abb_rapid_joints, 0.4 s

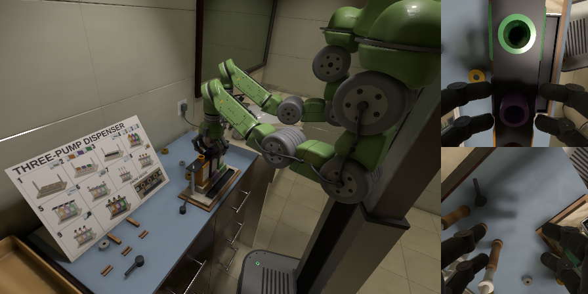R joints 15 -27 89 54 112 158 -29, 449 -296 183, 0 0 -100, -58 81 0, 60, tips 18 -38 146, 18 38 146, -18 38 146, -18 -38 147. L joints -35 -6 78 36 53 -139 73, 453 -65 156, 0 0 -100, -96 27 0, 43, tips 18 30 131, 18 -29 131, -18 -29 131, -18 29 131. Torso joints 764. Base. Camera 287 656 650, 15 -84 -52, -97 -22 8
T_ROB_R: MoveAbsJ [14.9,-26.7,89.0,54.0,111.7,157.5,-28.8], vmax, fine, tool0;
T_ROB_R: g_MoveTo 59.6;
T_ROB_R: Set_thumb [18.3,-38.0,146.3];
T_ROB_R: Set_index [18.4,37.5,146.4];
T_ROB_R: Set_middle [-18.4,37.7,146.4];
T_ROB_R: Set_ring [-18.4,-37.9,146.5];
T_ROB_L: MoveAbsJ [-35.2,-6.3,78.4,36.5,53.1,-138.9,72.5], vmax, fine, tool0;
T_ROB_L: g_MoveTo 43.1;
T_ROB_L: Set_thumb [18.5,30.5,130.8];
T_ROB_L: Set_index [18.4,-28.6,130.7];
T_ROB_L: Set_middle [-18.4,-28.5,130.5];
T_ROB_L: Set_ring [-18.4,29.4,130.7];
Set_torso [763.6];
Set_base [0.0,0.0,0.0];

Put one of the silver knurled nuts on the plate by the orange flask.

T_ROB_R: g_MoveTo 60.1;
T_ROB_R: Set_thumb [18.3,-38.2,146.3];
T_ROB_R: Set_index [18.4,37.9,146.4];
T_ROB_R: Set_ring [-18.4,-38.4,146.6];
T_ROB_L: MoveAbsJ [-35.2,-6.3,78.8,36.2,53.3,-139.1,72.8], vmax, fine, tool0;
T_ROB_L: g_MoveTo 50.1;
T_ROB_L: Set_thumb [18.5,33.2,131.6];
T_ROB_L: Set_index [18.4,-33.0,131.5];
T_ROB_L: Set_middle [-18.4,-32.1,131.3];
T_ROB_L: Set_ring [-18.4,33.1,131.3];
Set_base [-0.1,0.0,0.0];
